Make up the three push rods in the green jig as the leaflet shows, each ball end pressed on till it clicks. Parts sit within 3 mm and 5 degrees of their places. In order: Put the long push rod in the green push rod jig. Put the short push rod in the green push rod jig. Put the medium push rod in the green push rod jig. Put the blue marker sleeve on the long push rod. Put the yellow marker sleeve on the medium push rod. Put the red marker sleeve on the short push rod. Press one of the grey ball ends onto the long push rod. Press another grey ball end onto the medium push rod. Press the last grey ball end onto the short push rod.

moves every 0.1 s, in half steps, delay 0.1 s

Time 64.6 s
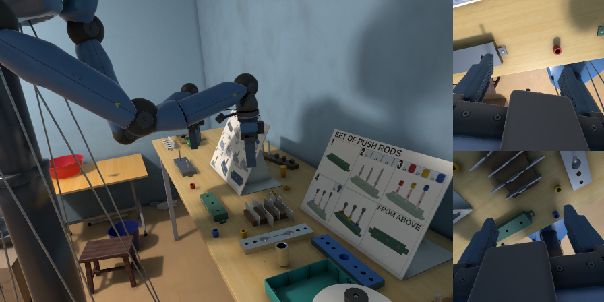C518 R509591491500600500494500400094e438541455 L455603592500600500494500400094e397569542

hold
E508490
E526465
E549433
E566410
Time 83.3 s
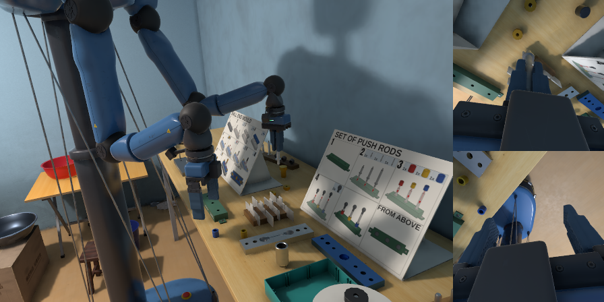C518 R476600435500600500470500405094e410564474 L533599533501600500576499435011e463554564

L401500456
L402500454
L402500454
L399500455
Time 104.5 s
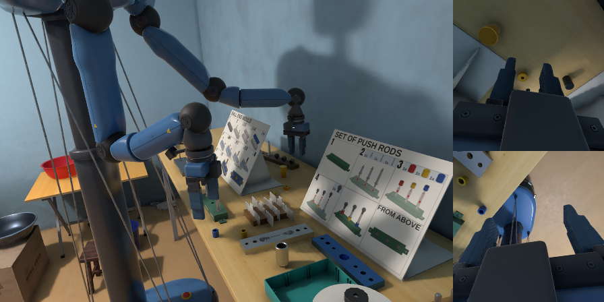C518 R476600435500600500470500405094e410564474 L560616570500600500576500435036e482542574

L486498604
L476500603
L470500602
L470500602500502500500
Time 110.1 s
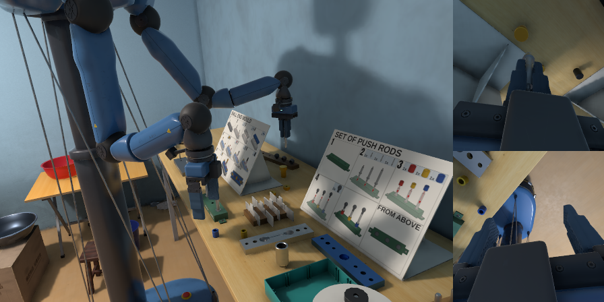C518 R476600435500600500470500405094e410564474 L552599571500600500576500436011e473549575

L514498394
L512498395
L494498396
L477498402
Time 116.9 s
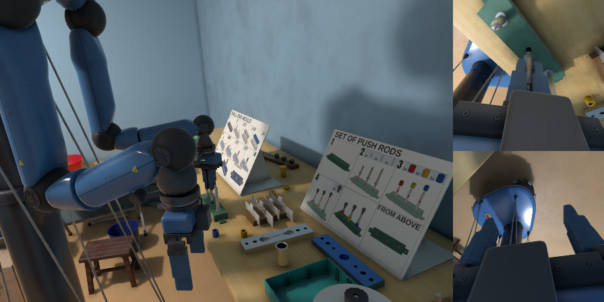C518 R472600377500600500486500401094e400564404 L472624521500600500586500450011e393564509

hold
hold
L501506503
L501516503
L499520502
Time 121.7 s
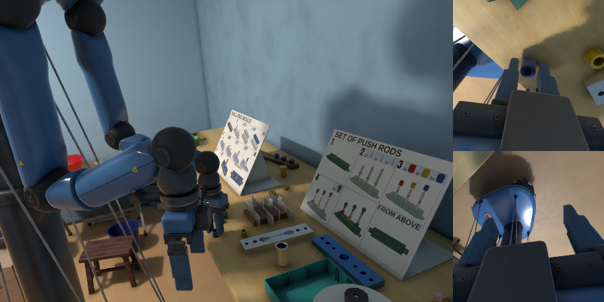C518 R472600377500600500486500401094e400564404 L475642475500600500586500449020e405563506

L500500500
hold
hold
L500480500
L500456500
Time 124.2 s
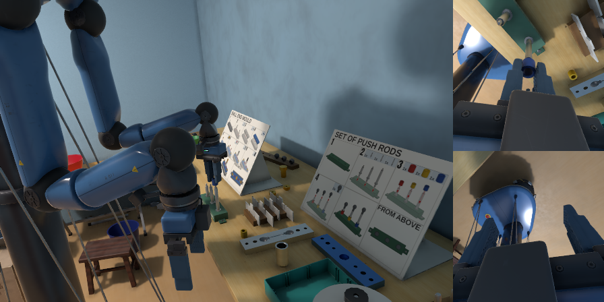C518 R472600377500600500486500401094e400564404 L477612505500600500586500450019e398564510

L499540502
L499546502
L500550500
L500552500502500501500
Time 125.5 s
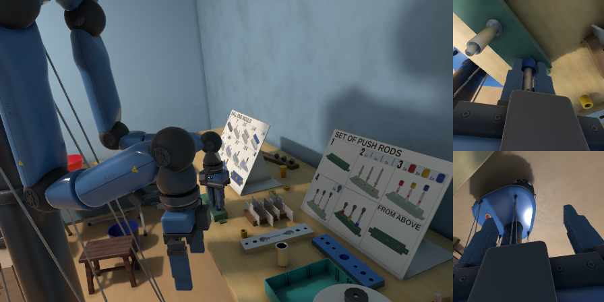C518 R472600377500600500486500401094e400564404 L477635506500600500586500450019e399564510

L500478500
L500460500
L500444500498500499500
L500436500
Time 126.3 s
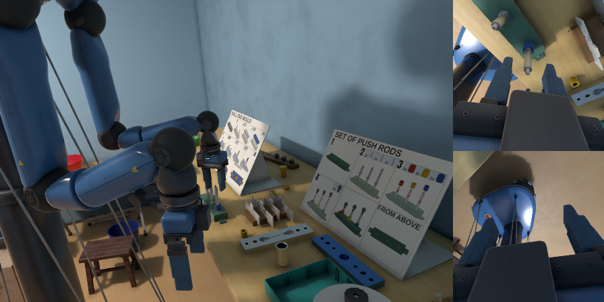C518 R472600377500600500486500401094e400564404 L477617505501600500588499452044e397564510

L526492457499470502500
L529498450499466502500
L531498446500464500500
L529500445500462500500
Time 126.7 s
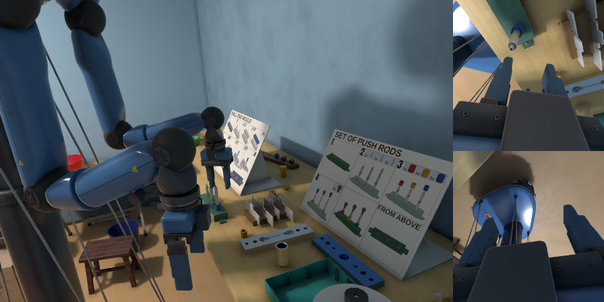C518 R472600377500600500486500401094e400564404 L484614495500600500597500476044e406563508

L529502445500462500500
L531504446500462500500
L530510448498462499500
L530520448498464499500
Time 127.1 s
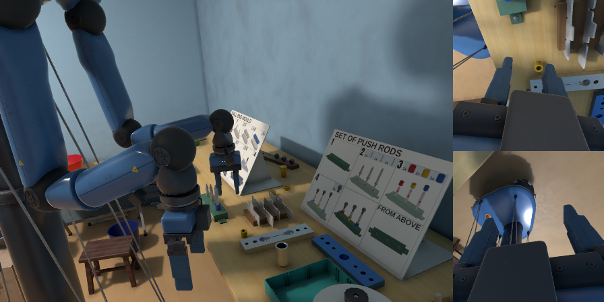C518 R472600377500600500486500401094e400564404 L490615484500600501600500502044e413562505

L529538450498466499500
L526554455498468499500
L517566468500478500500
L510572480500488500500
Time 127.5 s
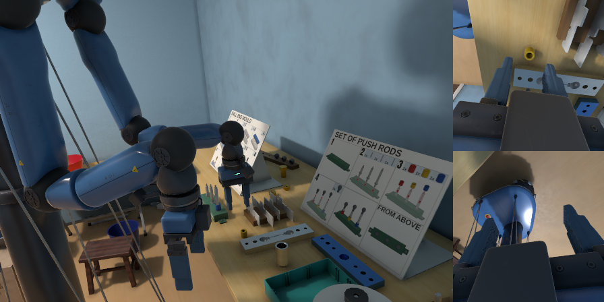C518 R472600377500600500486500401094e400564404 L497625473500600500595500530044e423559500

L503560492
L500540500
L499520502
hold
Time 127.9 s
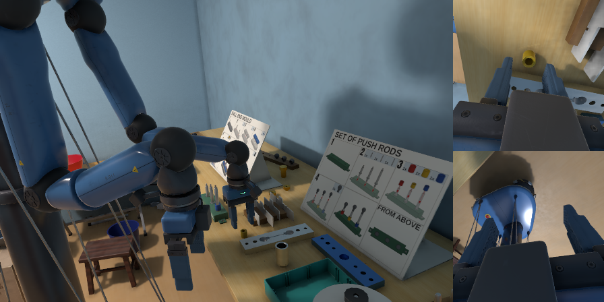C518 R472600377500600500486500401094e400564404 L498636471500600500594500534044e425558498

hold
L500500500
L500502500500500500497
L503512499500498500497
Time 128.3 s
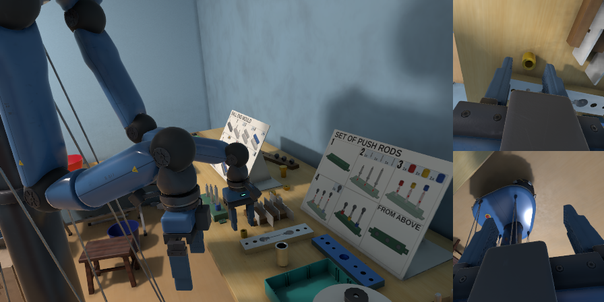C518 R472600377500600500486500401094e400564404 L498637471500600500594500534044e425558499

L503524499
L503526499500500500488
L500522500
hold
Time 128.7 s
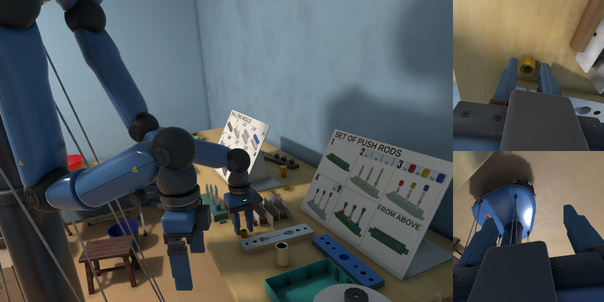C518 R472600377500600500486500401094e400564404 L498642471500600500594500534031e427557498

L500502500
hold
L500500500500500500469
hold
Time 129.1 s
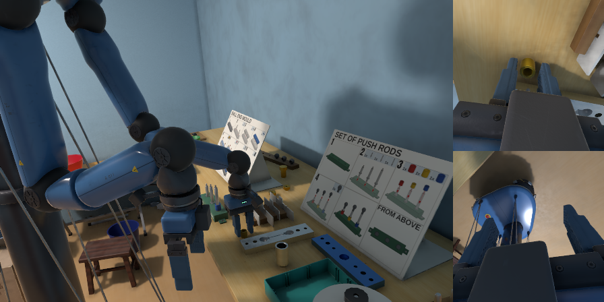C518 R472600377500600500486500401094e400564404 L498643471500600500594500534020e428557498

hold
hold
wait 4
L497478501
L497454501
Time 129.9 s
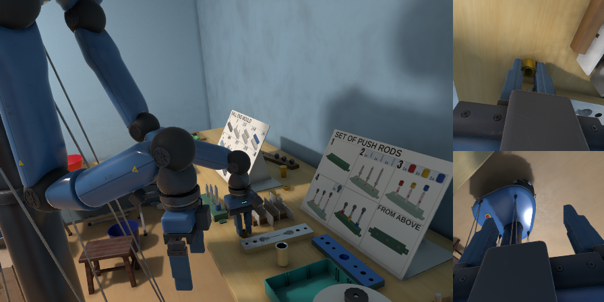C518 R472600377500600500486500401094e400564404 L498642471500600500594500534020e427557498

L500428500
L500406500500500500500
L496396507
L490398520500500500500
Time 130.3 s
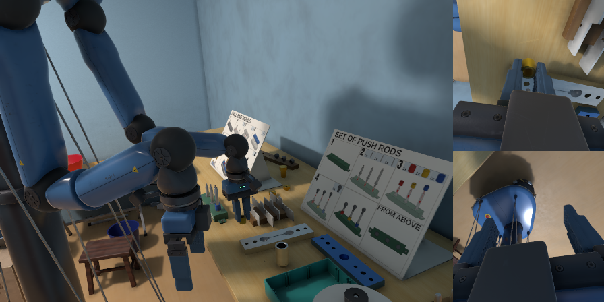C518 R472600377500600500486500401094e400564404 L498627471501600500594500534020e423559499

L478416543
L466438566
L457466584
L453488595
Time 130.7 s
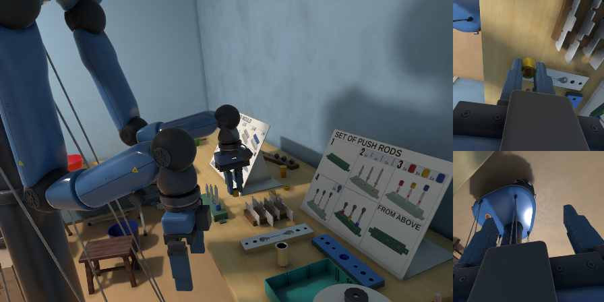C518 R472600377500600500486500401094e400564404 L493609480501600499594499534020e417561503

L450498600
L450500600
L451502599
L453504595
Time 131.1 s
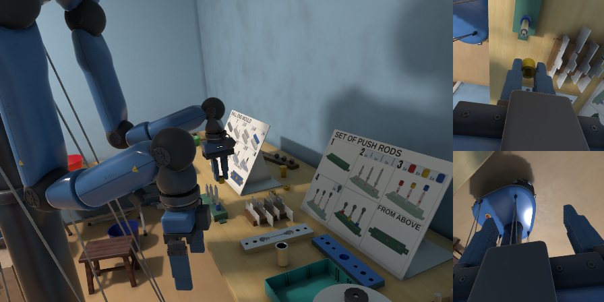C518 R472600377500600500486500401094e400564404 L481607504501600499594500534020e400564510

L458508582
L466516566
L479528541
L491532518
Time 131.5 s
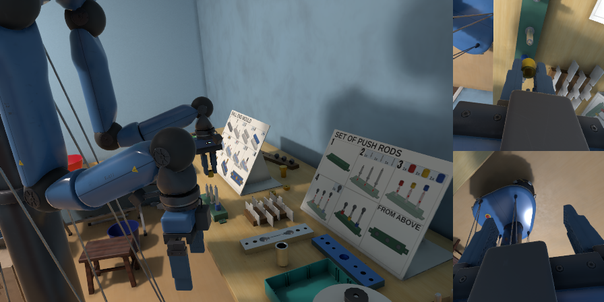C518 R472600377500600500486500401094e400564404 L473609519501600499594500534020e394564510

L497520505
L500506500
hold
hold
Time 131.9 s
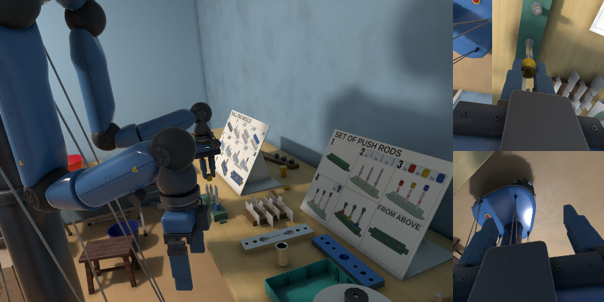C518 R472600377500600500486500401094e400564404 L471613521500600500594500534020e392564509

L503512499500502500500
L503524499
L503530499
L500532500
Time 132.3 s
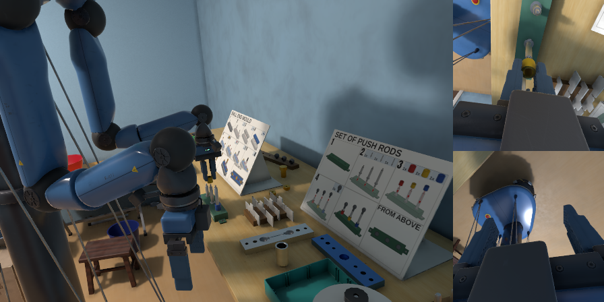C518 R472600377500600500486500401094e400564404 L472616521500600500594500533020e393564509

L500536500
L500542500
L500548500
L500550500
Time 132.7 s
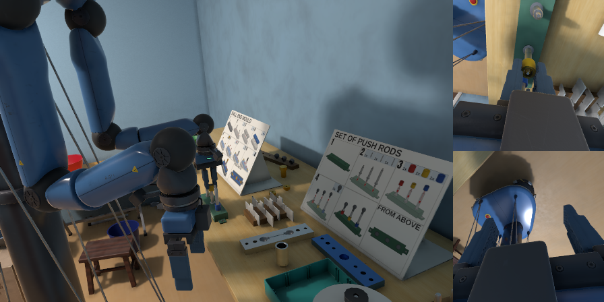C518 R472600377500600500486500401094e400564404 L472626521500600500594500533020e393564509

L500544500
L499534502
L499518502
L500506500
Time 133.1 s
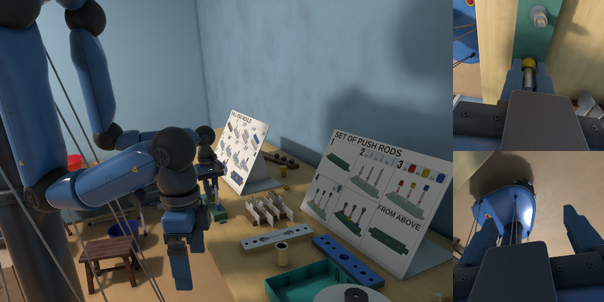C518 R472600377500600500486500401094e400564404 L472635521500600500594500533020e394564509

hold
hold
L500498500500500500524
L500496500
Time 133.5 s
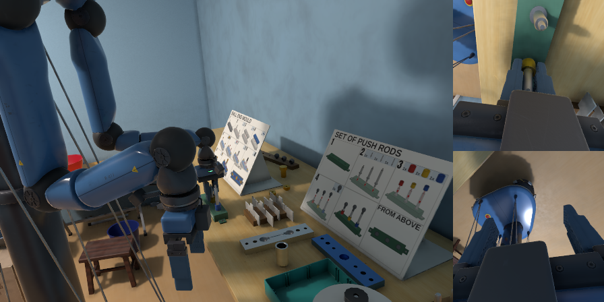C518 R472600377500600500486500401094e400564404 L472635521500600500594500533020e394564509

L498480499
L498462499
L500448500
L501442503501500503500
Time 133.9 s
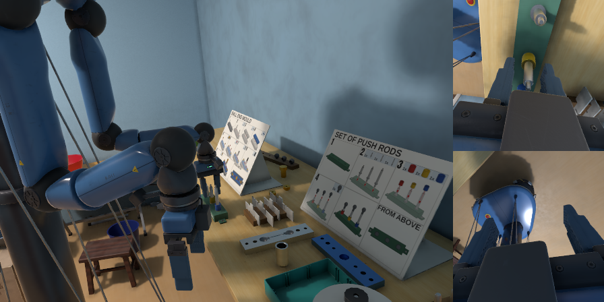C518 R472600377500600500486500401094e400564404 L472629521501600500594499533044e393564509

L497450508
L491464518
L480482540
L471494562
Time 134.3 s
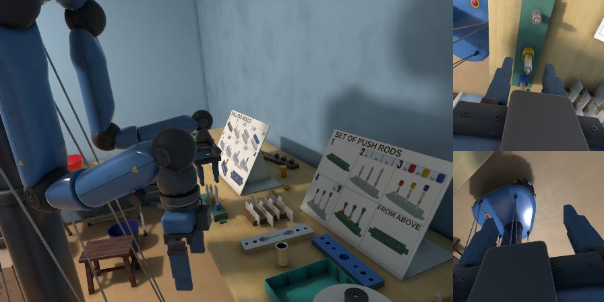C518 R472600377500600500486500401094e400564404 L470620526499600500594501533044e392564509

L462498580
L459500590
L457500593
L457500593
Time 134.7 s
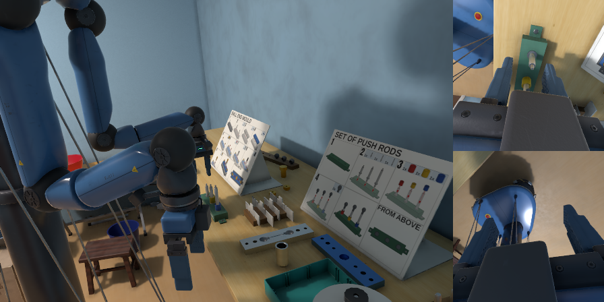C518 R472600377500600500486500401094e400564404 L462619542500600499594501533044e390564507

L458502594
L459506592
L463520583
L467538572
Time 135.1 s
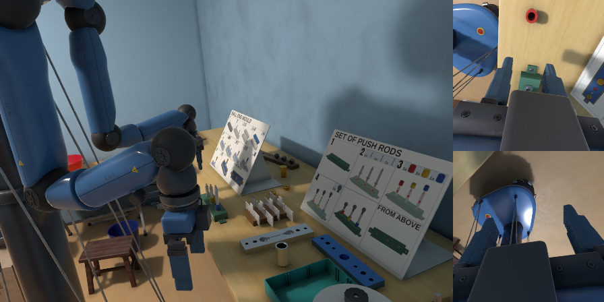C518 R472600377500600500486500401094e400564404 L452621562500600499594500533044e393564507

L477556549
L487564529
L494556513503498499500
L498538503
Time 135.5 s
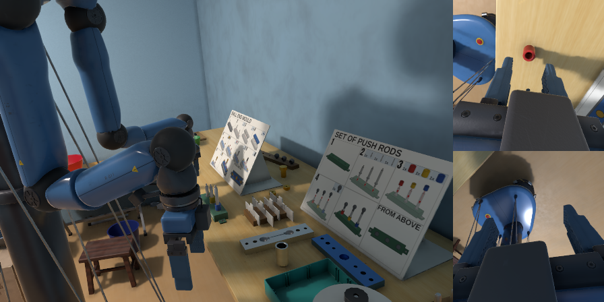C518 R472600377500600500486500401094e400564404 L447634572500600500594500534044e397564511

L500518500
hold
L500500500
hold
L500502500
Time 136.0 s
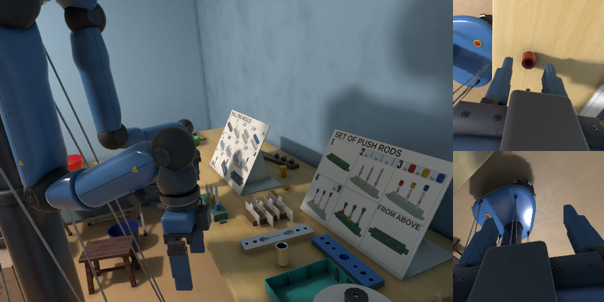C518 R472600377500600500486500401094e400564404 L447636572500600500594500534044e397564511

L500514500
L500526500500502500488
L500526500
L500522500498500499460
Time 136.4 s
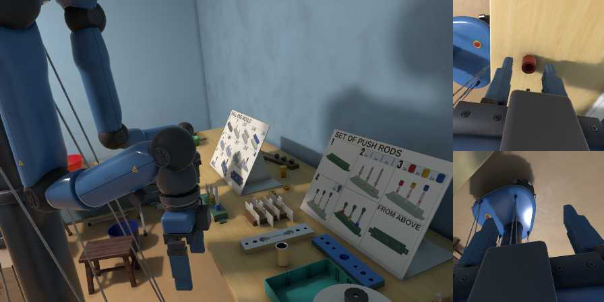C518 R472600377500600500486500401094e400564404 L447640572500600500594500533044e397564512

L500512500498500499460
L502504501500500500460
hold
hold
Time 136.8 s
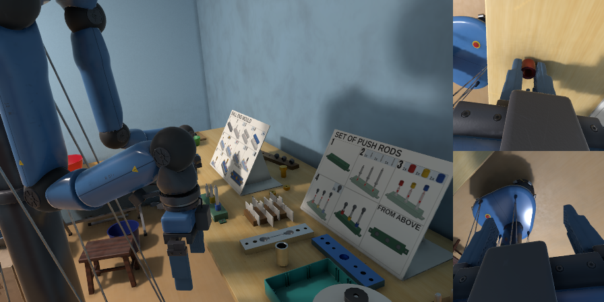C518 R472600377500600500486500401094e400564404 L447643572500600500594500533019e398564513

hold
L498480499
L498456499
L500428500
L502410497
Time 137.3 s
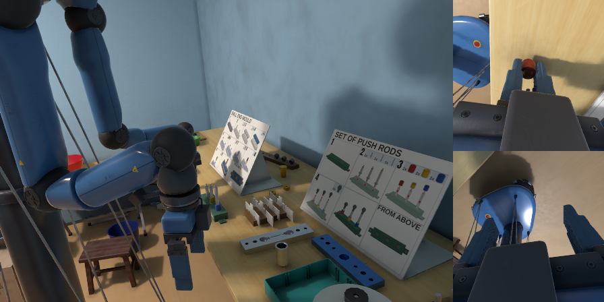C518 R472600377500600500486500401094e400564404 L447638572500600500594500533019e397564511

L510414480
L519428462
L532454437
L543480416
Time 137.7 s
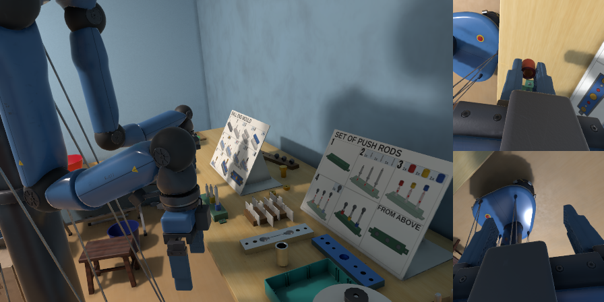C518 R472600377500600500486500401094e400564404 L449620567500600500594500533019e395564509

L548494407
L548498407
L545500412
L537502424
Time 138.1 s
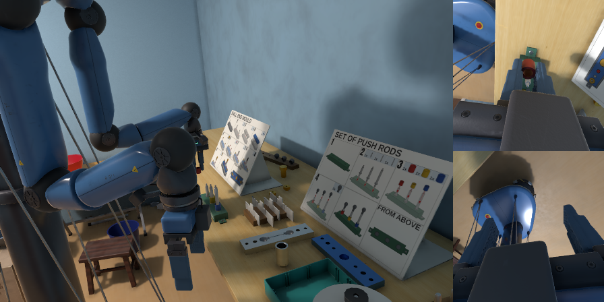C518 R472600377500600500486500401094e400564404 L460617548499600501594500533019e391564507

L524506449
L514512473
L507508488
hold
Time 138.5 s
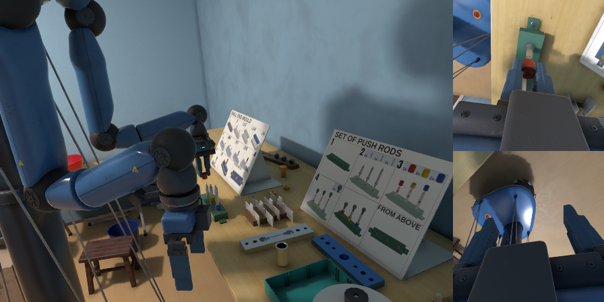C518 R472600377500600500486500401094e400564404 L466618537500600500594500533019e391564508

L500500500
hold
hold
hold
L500510500
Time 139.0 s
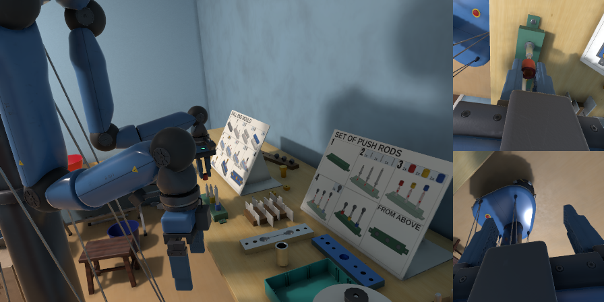C518 R472600377500600500486500401094e400564404 L466619536500600500594500533019e391564508

L500522500
L502526501
L502524501501498498500
L500526500
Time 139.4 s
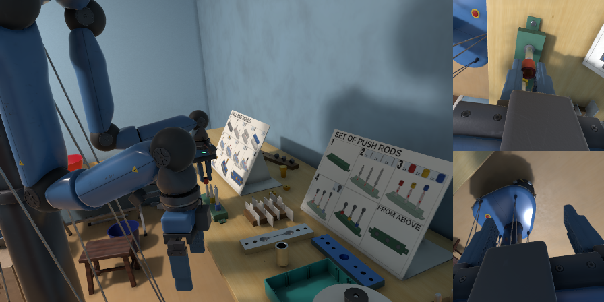C518 R472600377500600500486500401094e400564404 L466623536500600500594500534019e392564508

L500528500500500500500
L500534500
L500540500
L499536502
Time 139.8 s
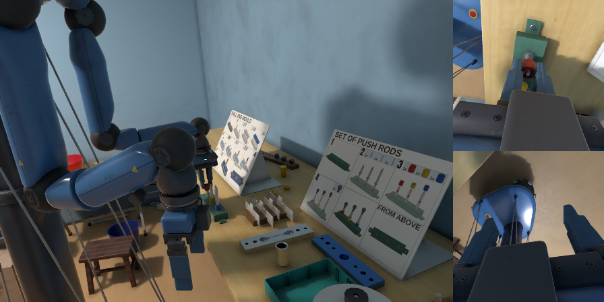C518 R472600377500600500486500401094e400564404 L466631536500600500594500534019e392564508

L499526502
L500514500
hold
hold
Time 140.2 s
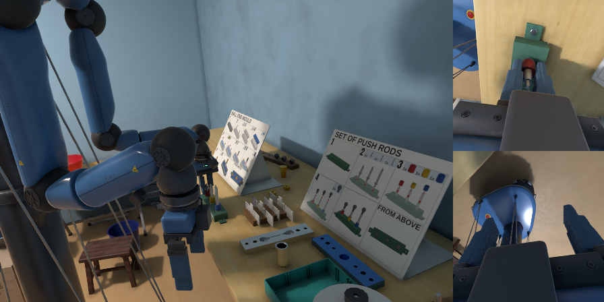C518 R472600377500600500486500401094e400564404 L466635537500600500594500534019e392564509

L500498500500500500526
hold
L500500500
hold
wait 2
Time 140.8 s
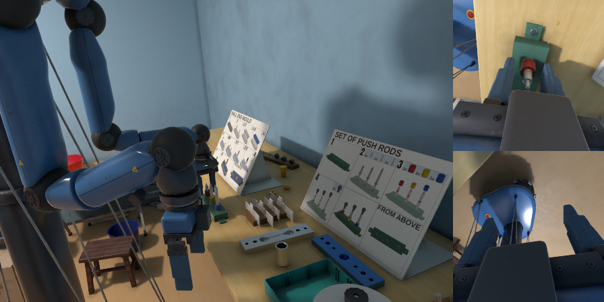C518 R472600377500600500486500401094e400564404 L466635536500600500594500534046e392564509

L500496500
L500480500
L500460500
L500438500
